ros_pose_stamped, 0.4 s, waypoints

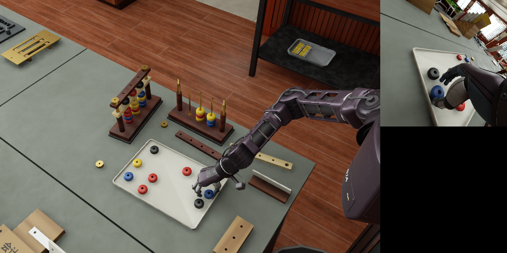R 478 -75 28, 0 0 -100, 95 31 0, 37, tips 12 14 105, 20 64 106, 5 65 105, -8 34 56, -18 33 50. Base. Camera 366 533 1061, 18 -64 -75, -97 -26 -1
pose: {position: {x: 0.4777, y: -0.0754, z: 0.0275}, orientation: {x: -0.589, y: -0.808, z: 0.001, w: 0.002}}
gripper: {position: 0.0375}
thumb: {thumb_x: 0.0122, thumb_y: 0.0144, thumb_z: 0.1045}
index: {index_x: 0.0203, index_y: 0.0640, index_z: 0.1055}
middle: {middle_x: 0.0055, middle_y: 0.0649, middle_z: 0.1051}
ring: {ring_x: -0.0082, ring_y: 0.0341, ring_z: 0.0555}
little: {little_x: -0.0178, little_y: 0.0327, little_z: 0.0497}
base: {forward: 0.0000, left: 0.0000, turn_left: 0.000}

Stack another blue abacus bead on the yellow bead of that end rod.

pose: {position: {x: 0.4873, y: -0.0728, z: 0.0275}, orientation: {x: -0.589, y: -0.808, z: 0.000, w: 0.002}}
gripper: {position: 0.0377}
thumb: {thumb_x: 0.0123, thumb_y: 0.0144, thumb_z: 0.1046}
index: {index_x: 0.0203, index_y: 0.0641, index_z: 0.1055}
middle: {middle_x: 0.0054, middle_y: 0.0650, middle_z: 0.1051}
ring: {ring_x: -0.0083, ring_y: 0.0348, ring_z: 0.0542}
little: {little_x: -0.0176, little_y: 0.0326, little_z: 0.0497}
base: {forward: -0.0002, left: -0.0003, turn_left: 0.000}
